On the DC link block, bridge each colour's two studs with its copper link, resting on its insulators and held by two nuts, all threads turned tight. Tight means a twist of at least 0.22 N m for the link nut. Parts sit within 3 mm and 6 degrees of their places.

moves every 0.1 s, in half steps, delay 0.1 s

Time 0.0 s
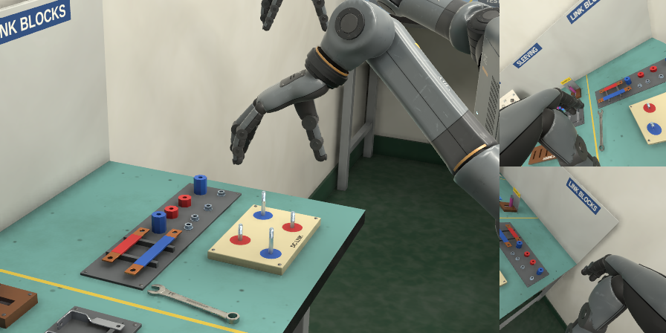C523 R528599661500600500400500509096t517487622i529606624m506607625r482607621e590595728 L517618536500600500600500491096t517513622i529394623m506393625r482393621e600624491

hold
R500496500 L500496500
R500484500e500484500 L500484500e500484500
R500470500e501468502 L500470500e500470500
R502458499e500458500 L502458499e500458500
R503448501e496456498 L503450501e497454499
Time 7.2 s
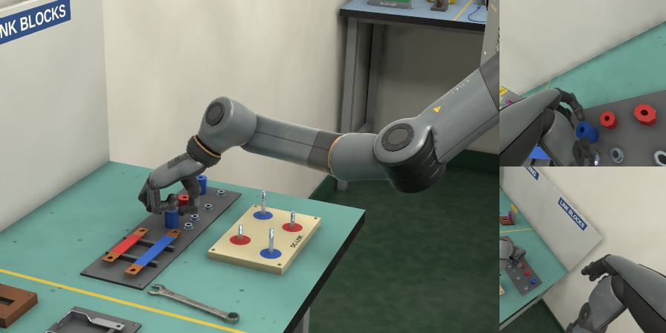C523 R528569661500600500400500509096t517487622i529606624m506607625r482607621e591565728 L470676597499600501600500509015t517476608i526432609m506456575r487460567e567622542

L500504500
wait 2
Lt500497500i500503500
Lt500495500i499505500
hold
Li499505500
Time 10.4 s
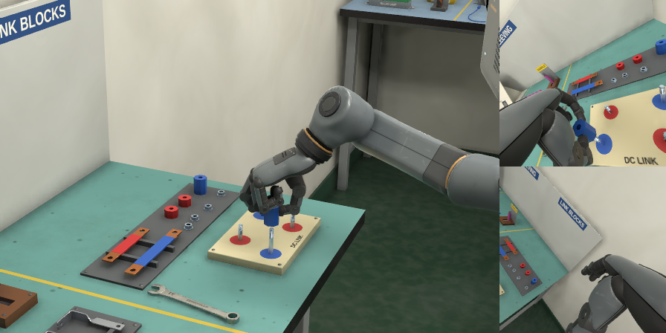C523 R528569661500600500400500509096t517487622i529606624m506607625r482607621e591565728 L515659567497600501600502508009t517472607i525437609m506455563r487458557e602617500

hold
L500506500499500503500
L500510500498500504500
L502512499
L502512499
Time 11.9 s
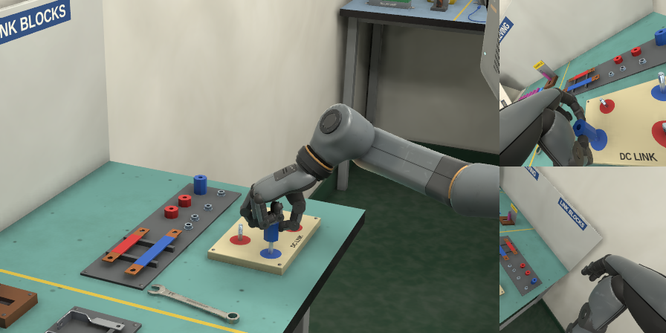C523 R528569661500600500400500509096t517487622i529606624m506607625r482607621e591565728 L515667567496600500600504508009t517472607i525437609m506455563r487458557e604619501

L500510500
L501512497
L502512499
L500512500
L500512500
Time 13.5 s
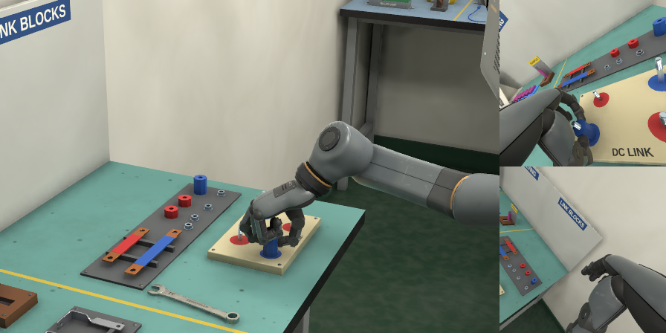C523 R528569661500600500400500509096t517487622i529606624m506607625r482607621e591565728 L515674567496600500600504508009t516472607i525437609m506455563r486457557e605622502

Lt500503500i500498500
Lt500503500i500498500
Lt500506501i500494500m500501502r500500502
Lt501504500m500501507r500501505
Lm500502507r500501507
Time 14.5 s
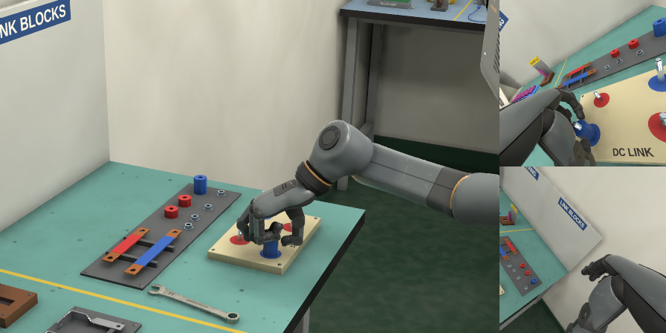C523 R528569661500600500400500509096t517487622i529606624m506607625r482607621e591565728 L515672567496600500600504508019t517479607i526429609m506457574r487460565e605622502

L481458538500502500500
L469470563500504500500e444512538
L459488581500504500500e433520555
L456498587499504498500
L457500589
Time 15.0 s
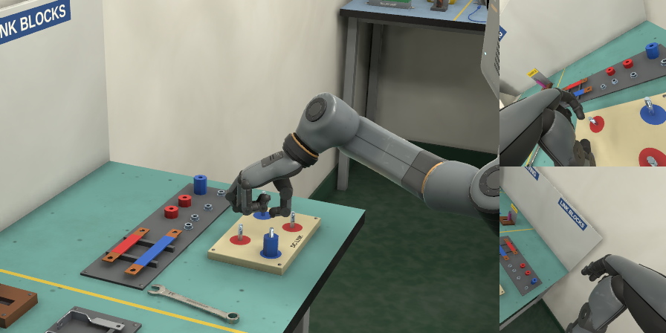C523 R528569661500600500400500509096t517487622i529606624m506607625r482607621e591565728 L508665582496600500600504506019t517479607i526429609m506457574r487460566e589625513

L459500588500504500500
L459500588
L459498588502504499500
L459498588502504499500e448492575
L458500586500504500500
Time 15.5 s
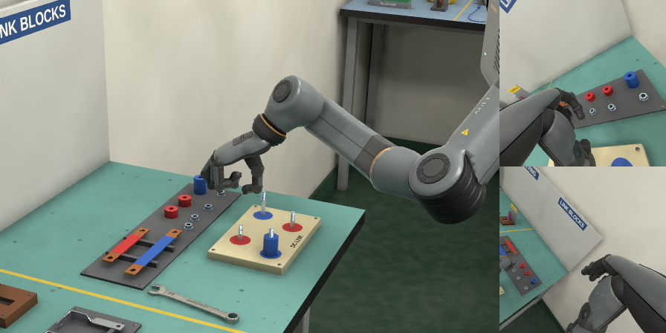C523 R529569661500600500400500509096t517487622i529606624m506607625r482607621e591565728 L496664606498600500600502502019t517479607i526429609m506457574r487460566e574627534

L456500587
L459500588501504502500
L459500585503504501500
L465510572502504499500
L473518555
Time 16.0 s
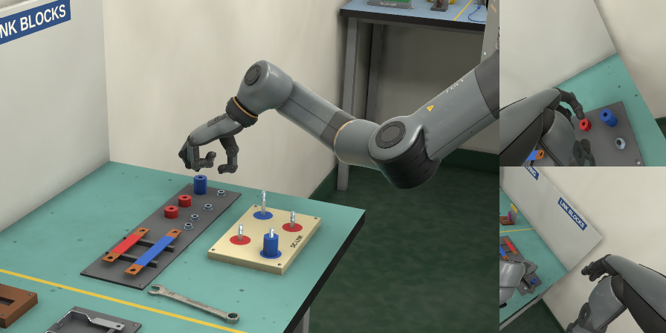C523 R528569661500600500400500509096t517487622i529606624m506607625r482607621e591565728 L484665629499600500600501499019t517479607i526429609m506457574r487460566e564622557

L483524530501504502500
L493524512
hold
L501504497
hold
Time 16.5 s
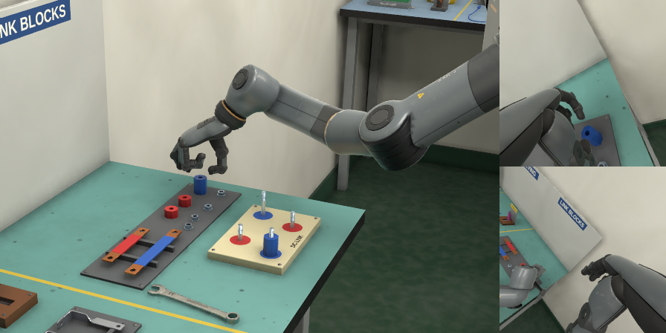C523 R528569661500600500400500509096t517487622i529606624m506607625r482607621e591565728 L481670635499600500600501496019t517479607i526429609m506457574r487460566e564622562

hold
L500514500501502497500
L500528500e499500503
L500530500
L500524500
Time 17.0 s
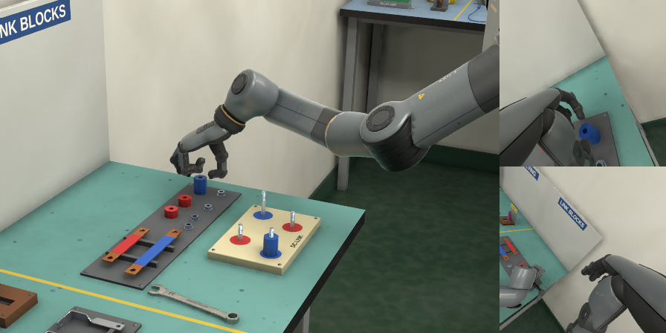C523 R528569661500600500400500509096t517487622i529606624m506607625r482607621e591565728 L481673635500600500600500496019t517479607i526429609m506457574r487460566e564622562

hold
L500504500
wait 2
Lt500498501i500503500
Lt500495501i500505500
hold
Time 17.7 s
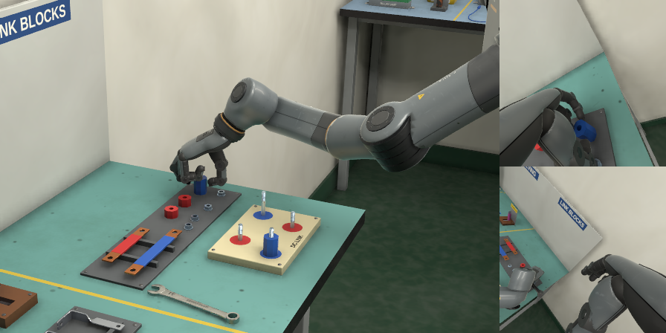C523 R528569661500600500400500509096t517487622i529606624m506607625r482607621e591565728 L481676635500600501600500496018t517478608i526430609m506457574r487460566e564622563

Li500505500
Li500505500
Lt500498500i500505500
Lt500500499i500501500
Lt500498498i500503498
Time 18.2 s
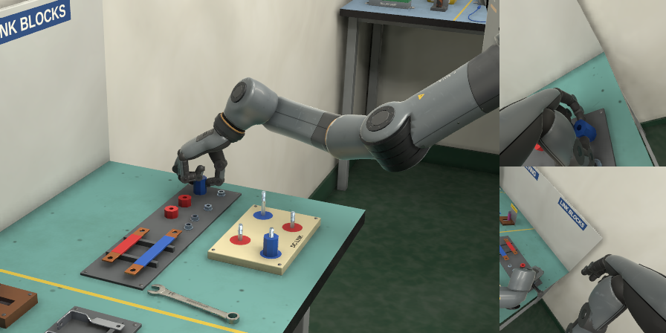C523 R528569661500600500400500509096t517487622i529606624m506607625r482607621e591565728 L481676635500600501600500496011t517474608i525437609m506457574r487460566e564622563

Lt501495497i500505496m500500497r500500497
Lt501492497i499508496
L502498499m500500497r500500497
L502488499t501492498i499509497m500500497r500500497
L500476500m500500497r500500497
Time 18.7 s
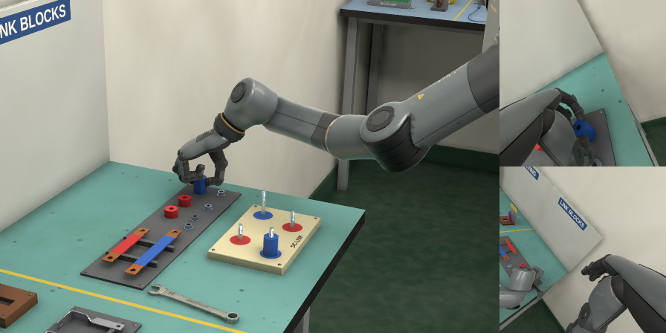C523 R528569661500600500400500509096t517487622i529606624m506607625r482607621e591565728 L481676635500600501600500496009t517472607i525437609m506456571r487460563e564622563

L500458500501498502500i499510496m500500497
L503442498m500500497r500500497
L513430487
L526428474498498501500m500500497r500499497
L545452455e509508440
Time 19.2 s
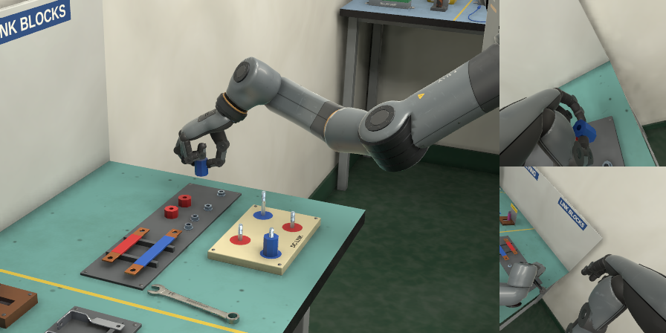C523 R528569661500600499400500509096t517487622i529606624m506607625r482607621e591565728 L483662633499600501600501497009t517472608i525438609m506456567r487460559e563621557

L560480441e523518424
L566498432m500499498r500499499
L568500431500498500500
L569500433
L568502435
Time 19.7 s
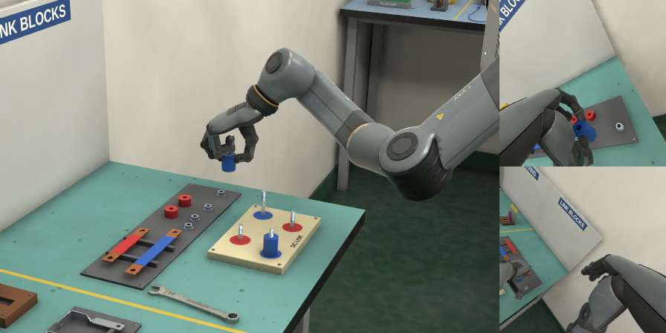C523 R528569661500600499400500509096t517487622i529606624m506607625r482607621e591565728 L497657619497600501600503498009t517472608i525438609m506456564r487458557e570626540

L561506443
L548506453499498498500e536504449
L532510468
L517514482
L507510493
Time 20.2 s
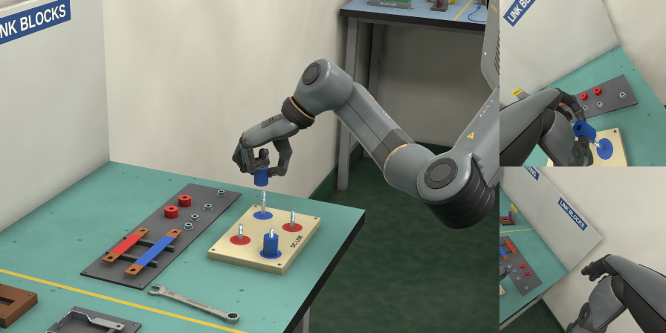C523 R529569661500600500400500509096t517487622i529606624m506607625r482607621e591565728 L512658605497600501600503499009t517472608i525438609m506455564r487458557e582629525

hold
hold
hold
L500500500499500503500
L501504502500498504500
L501508502500498504500
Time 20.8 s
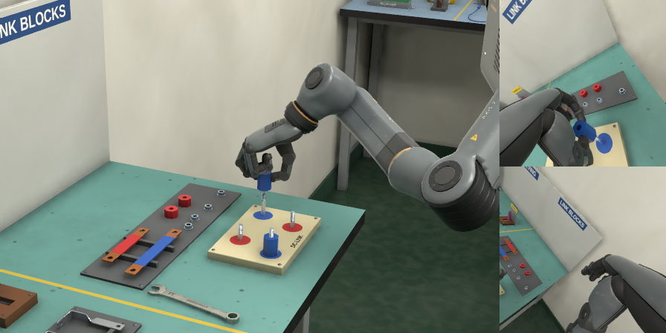C523 R528569661500600500400500509096t517487622i529606624m506607625r482607621e591565728 L513659604496600501600504500009t517472608i525438609m506455564r487458557e583629524

L500510500501500502500
L500510500
L500512500
L500512500
L500512500
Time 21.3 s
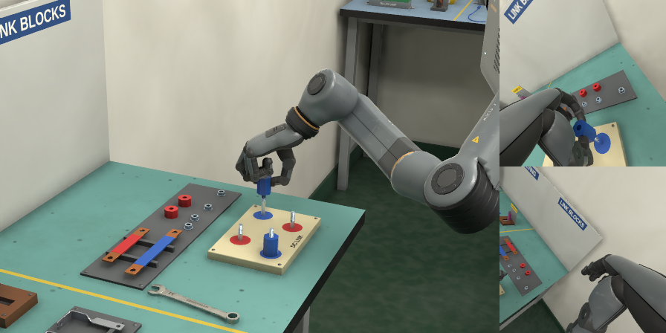C523 R528569661500600500400500509096t517487622i529606624m506607625r482607621e591565728 L512662604495600501600505500009t517472608i525438609m506455564r487458557e584630524

L501512502
L502510499
L502510499
L500510500
L500512500
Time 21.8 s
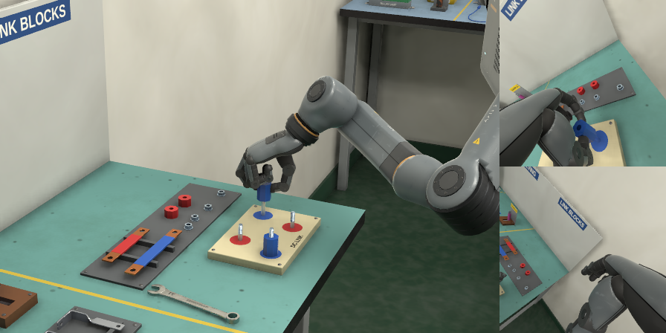C523 R528569661500600500400500509096t517487622i529606624m506607625r482607621e591565728 L513665604495600501600505500009t517472608i525438609m506455564r487458557e585631525

L500512500
L500510500
L500510500
L500512500
L500512500
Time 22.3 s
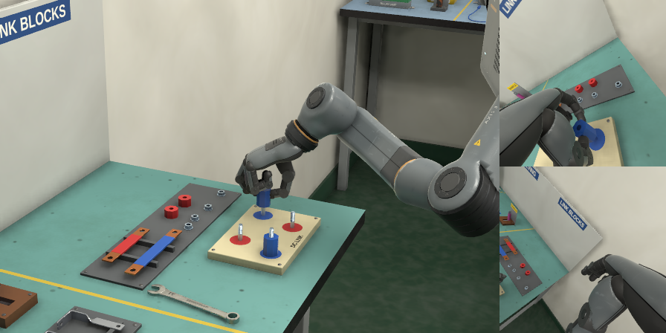C523 R528569661500600500400500509096t517487622i529606624m506607625r482607621e591565728 L512669604495600501600505500009t517472608i525438609m506455564r487458557e586632525

L500510500
L500510500
L502512499t502492497i499510494r500499500
L502512499
L500510500
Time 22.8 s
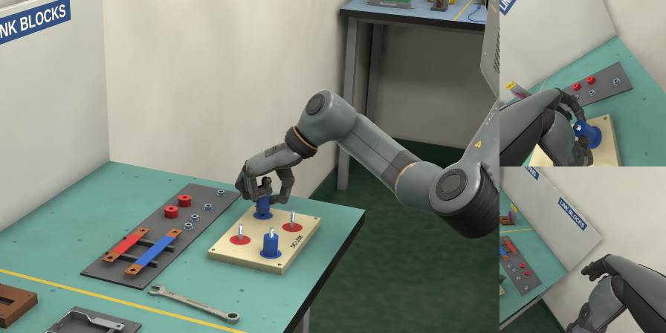C523 R528569661500600500400500509096t517487622i529606624m506607625r482607621e591565728 L512671604495600501600505500009t517472608i525438609m506455564r486458557e586632525

L500510500
hold
hold
Lt501493498i499509495
Lt501497499i500504498
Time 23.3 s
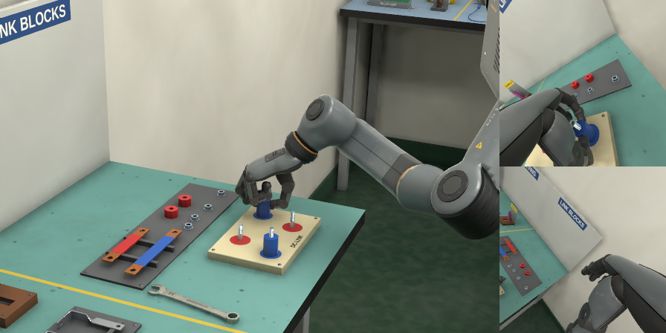C523 R528569661500600500400500509096t517487622i529606624m506607625r482607621e591565728 L512673604495600501600505500009t517472608i525438609m506455564r486457557e587633525

Lt500501500i500499500
hold
Lt500502500i500498500
Lt500503500i500498500
Lt500505501i500496500
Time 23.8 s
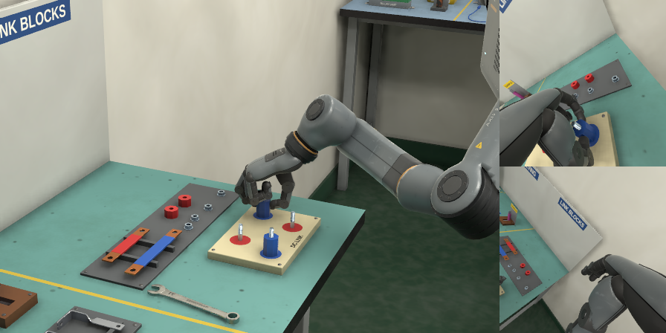C523 R528569661500600500400500509096t517487622i529606624m506607625r482607621e591565728 L512673604495600501600505500011t517474608i526436610m506455564r486457557e587633525

Lt500506500i500493499m500501505r500502504
Lt500503500m500502507r500501505
Lm500501508r500501505
Li500499500m500500506r500501505
L500490500m500499504r500501505e495494496
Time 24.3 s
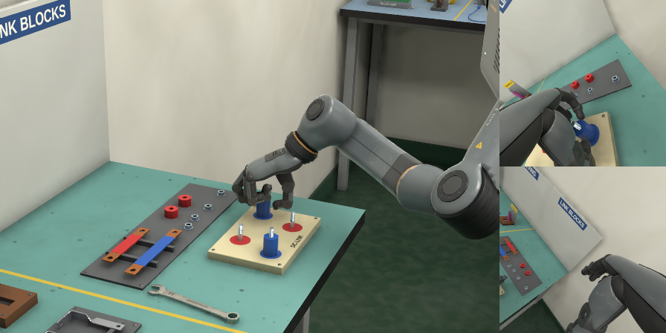C523 R528569661500600500400500509096t517487622i529606624m506607625r482607621e591565728 L512673604495600501600505500020t517479608i526429609m506457570r487458561e587633525

L500476500m500499503r500501504e491490494
L498456501500498500500
L495438503500494500500
L471438514500492500500
L441452526499490498500
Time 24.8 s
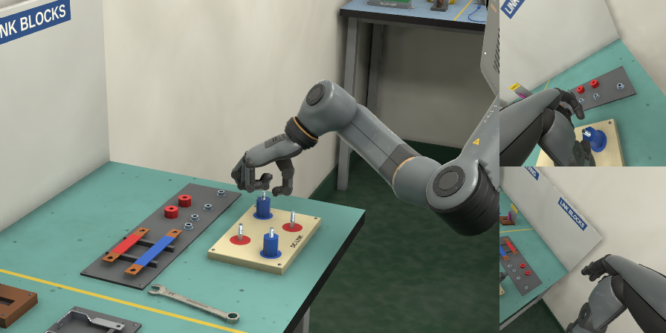C523 R528569661500600500400500509096t517487622i529606624m506607625r482607621e591565728 L512665604495600501600505502020t517479608i526429609m506456575r487460566e584631525

L420474534499490498500
L410490538499492498500e444476564
L409498539499492498500e445470566
L409500539502492499500
L414514536502492499500
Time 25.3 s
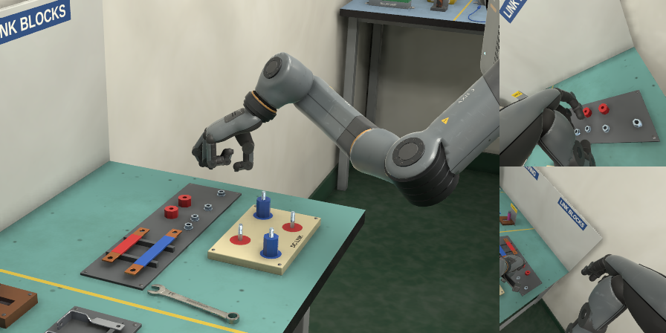C523 R528569661500600500400500509096t517487622i529606624m506607625r482607621e591565728 L491658613497600500599503510020t517479608i526429609m506456575r487460566e569625541

L422532533501490502500
L446552523501490502500
L474564512500492500500
L494558502500492500500
L499540498501492502500
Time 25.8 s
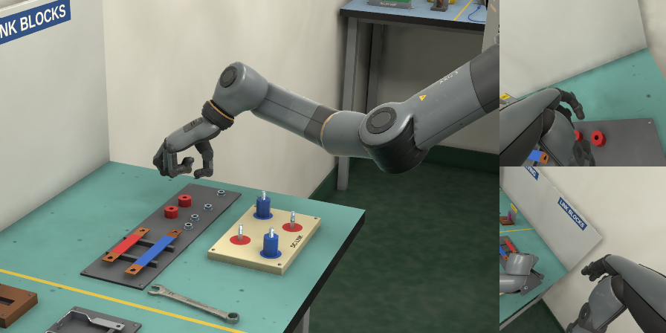C523 R528569661500600500400500509096t517487622i529606624m506607625r482607621e591565728 L475669621499600500598501519020t517479608i526429609m506456575r487460566e563621560

L501522497501494502500
hold
hold
hold
L499516498
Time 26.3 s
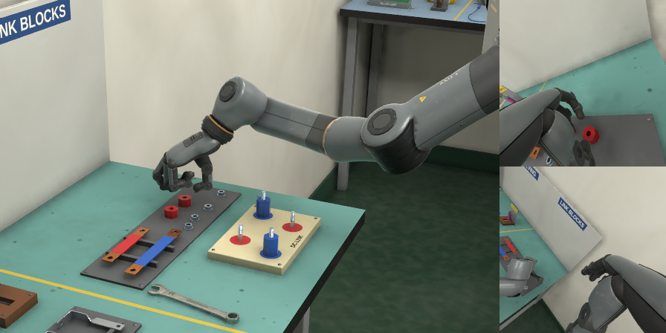C523 R528569661500600500400500509096t517487622i529606624m506607625r482607621e591565728 L474673621499600501597501523020t517479608i526429609m506456575r487460566e564622561

L499530498499500498500
L500532500
L500524500
hold
L502504499
